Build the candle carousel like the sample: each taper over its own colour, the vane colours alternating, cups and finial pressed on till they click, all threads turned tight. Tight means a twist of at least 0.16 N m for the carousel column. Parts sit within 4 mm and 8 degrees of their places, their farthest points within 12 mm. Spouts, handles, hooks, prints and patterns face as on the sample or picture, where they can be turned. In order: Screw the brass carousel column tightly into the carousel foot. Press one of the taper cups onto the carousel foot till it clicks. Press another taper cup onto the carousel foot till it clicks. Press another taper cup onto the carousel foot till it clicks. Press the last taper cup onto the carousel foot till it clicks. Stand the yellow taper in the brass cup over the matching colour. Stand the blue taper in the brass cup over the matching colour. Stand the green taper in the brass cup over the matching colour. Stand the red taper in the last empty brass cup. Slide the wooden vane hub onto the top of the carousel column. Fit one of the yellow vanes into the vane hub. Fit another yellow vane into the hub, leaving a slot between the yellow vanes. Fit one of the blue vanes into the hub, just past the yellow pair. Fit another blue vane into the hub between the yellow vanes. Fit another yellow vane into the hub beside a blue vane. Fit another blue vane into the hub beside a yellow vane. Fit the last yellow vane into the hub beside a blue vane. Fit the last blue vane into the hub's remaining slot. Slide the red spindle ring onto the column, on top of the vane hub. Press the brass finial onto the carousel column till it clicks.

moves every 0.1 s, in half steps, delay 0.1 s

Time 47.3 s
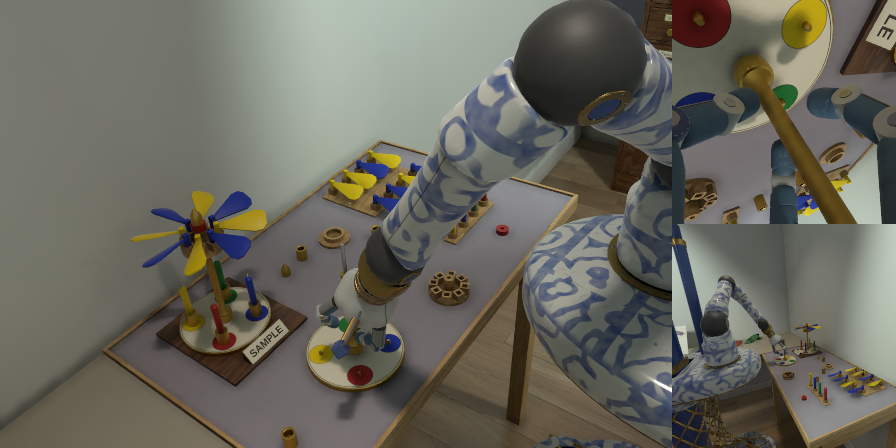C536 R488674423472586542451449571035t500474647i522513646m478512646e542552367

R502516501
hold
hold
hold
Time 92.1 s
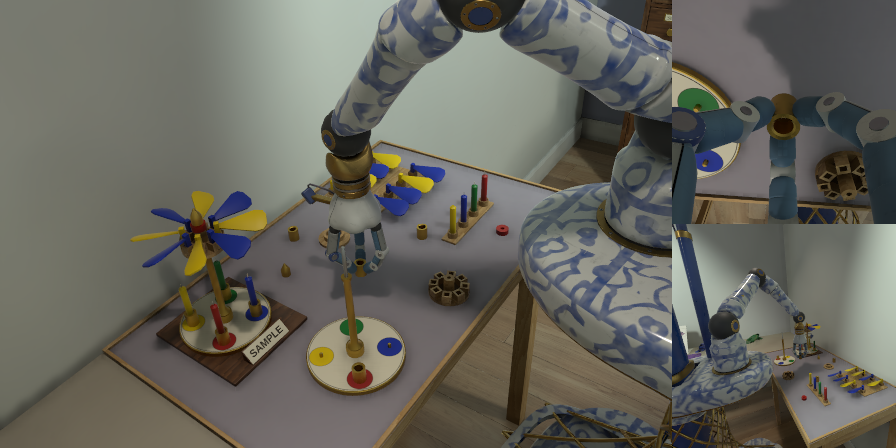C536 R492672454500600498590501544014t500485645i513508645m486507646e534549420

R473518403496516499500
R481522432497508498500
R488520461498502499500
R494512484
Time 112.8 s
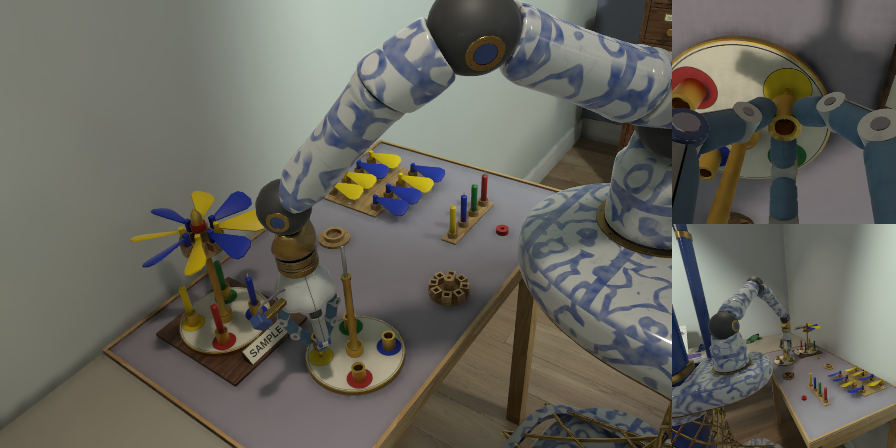C536 R474677420505600501465501594014t500486645i513508645m486508645e530558412

R500498500
R500500500
R498508499i477486484m525487483
R499518497
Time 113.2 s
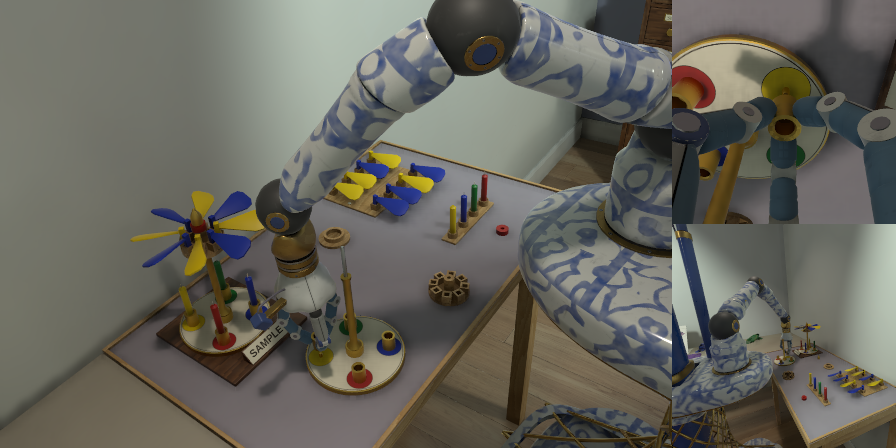C536 R474677420505600501465501594014t500486645i513508645m486508645e530558412

R499518497
R500512500
R500508500
R500510500
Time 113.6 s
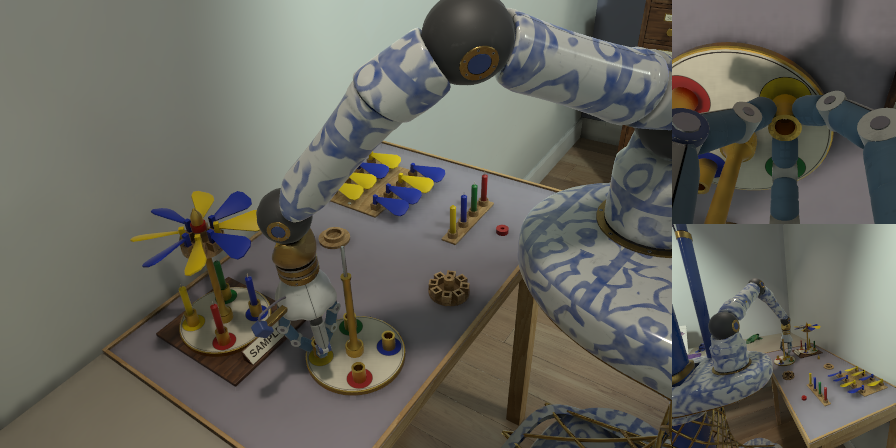C536 R474680420505600501465501594014t500486645i513507645m487508645e528560412

R500518500
R502526501
R503532499i476488484m523485484
R500534500
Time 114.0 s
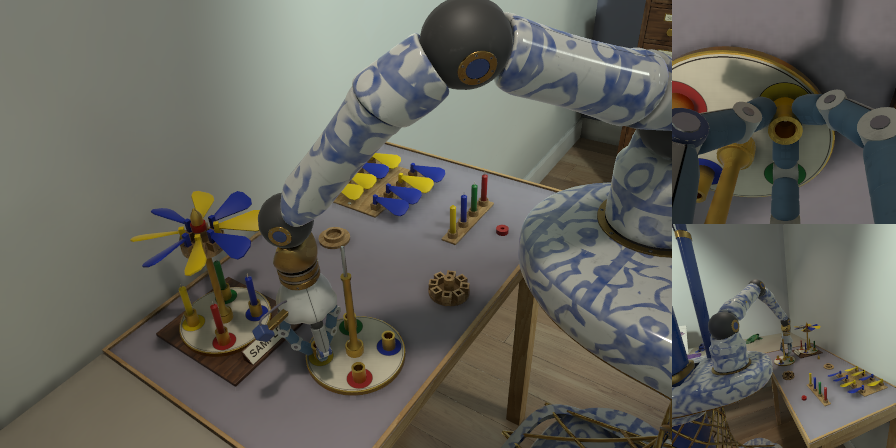C536 R474683420505600501465501593014t500486645i514506645m488509644e528562412

R500530500i475487484m522485485
hold
R500512500
R502502501
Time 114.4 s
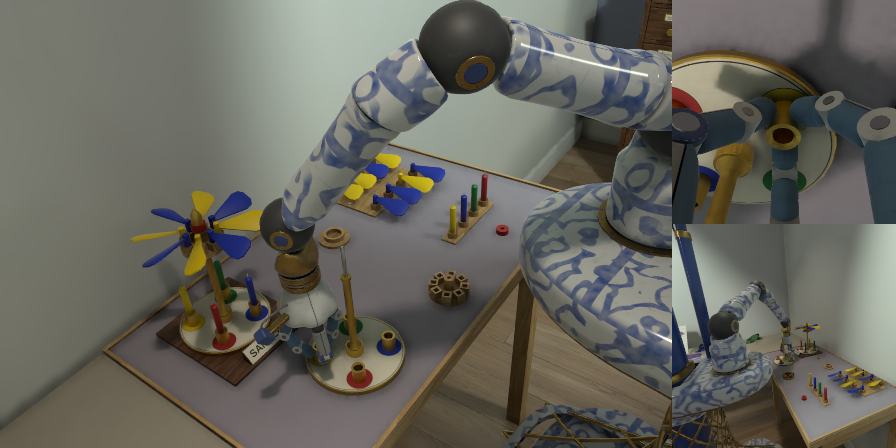C536 R474684420505600501464501593013t500486645i512506644m486509644e527563412

R502496501
R500492500
R500492500
hold
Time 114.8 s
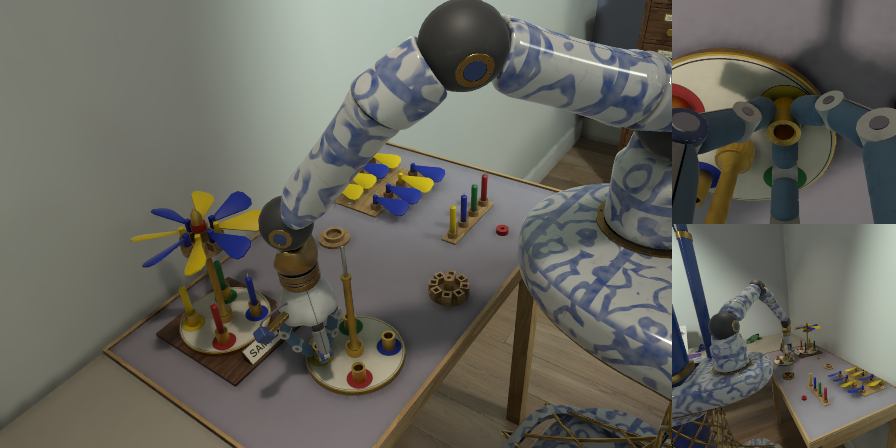C536 R474683420505600501465501593014t500486645i513506645m487509645e527562412

hold
R500496500t500510495i487493493m513492493
R500498500t500501500i499500500m501500500
Rt500499500i501500500m499500500
Rt500499500i501501500m499501500
Rt500498499i501501499m499501499
Rt500498499i502501499m498501499
Rt500494500i505504500m495503500
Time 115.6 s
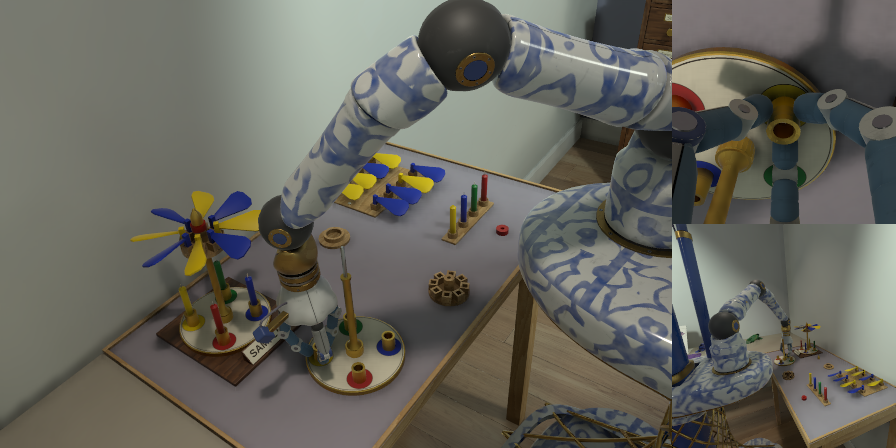C536 R474683420505600501465501594019t500483646i515507645m484510646e528562412

Rt500494501i505504501m495502501
R502502501
hold
Rt500499500i501501501
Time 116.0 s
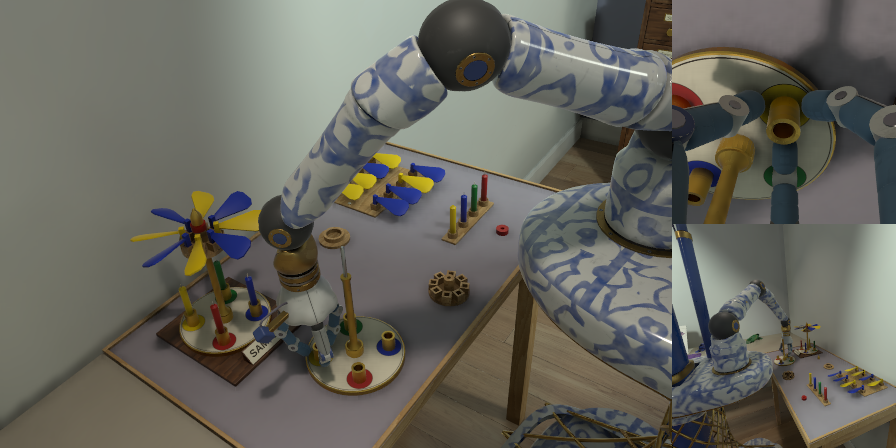C536 R474683420505600501465501594030t500477646i520511646m480512646e527562412

Rt500499500i501501501
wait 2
R501478498
R500450500500504500500t500503500i498499500m502499500
R501418506501518503500t500502499i497498499m502498499
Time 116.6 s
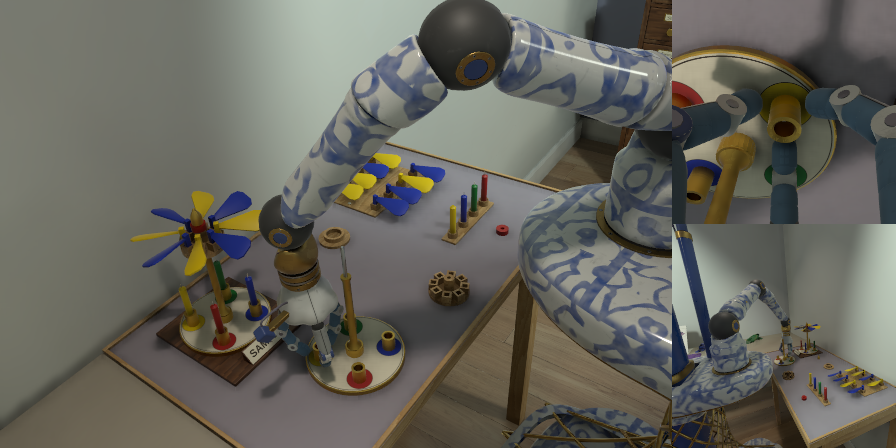C536 R474682420505600501465501594032t500476647i521512647m479512646e528561412

R504394512501534503500t500509496i488493494m511493495
R507382529501548503500t500503500i497499500m502498500
R512388547501556503500t500506498i492496497m508496497
R522412568501558503500t500497502i504502503m496502503
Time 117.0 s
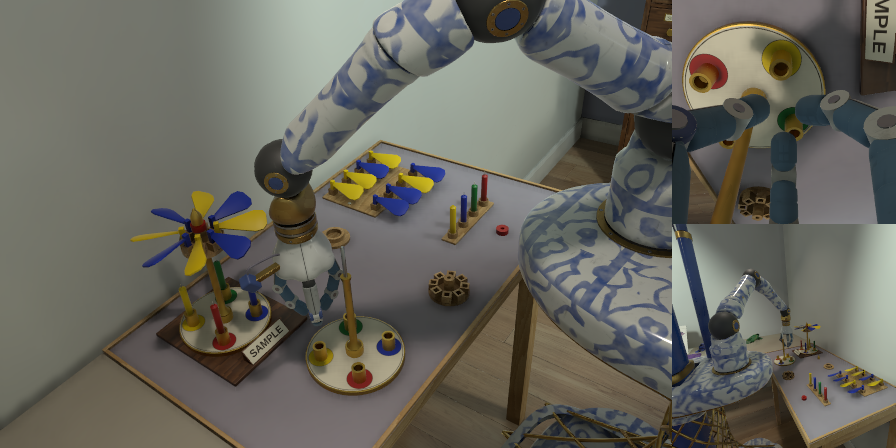C536 R475660423503600500487500599017t500482644i514508644m486508644e537548412

R534438585502554501500t500502499i497498499m503499499
R547466599502542501500t500508497i490494495m510494495
R559492602502528501500t500499501i503502501m497502501e522472532
R574510602500516500500m495503503e519478537
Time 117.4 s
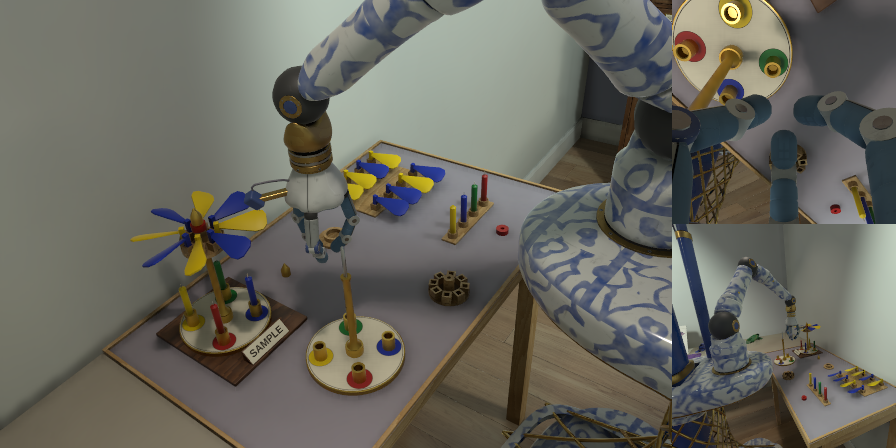C536 R482646440500600500525500597013t500484644i512507644m488507644e545537418

R581520598
R585526593
R590530589
R594530582
